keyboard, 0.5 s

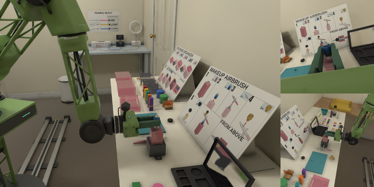R 71 379 681, 98 0 19, 19 0 -98, 22. Base. Camera 515, 0 37 93, 100 0 0

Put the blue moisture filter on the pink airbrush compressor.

> a1 f4 x22
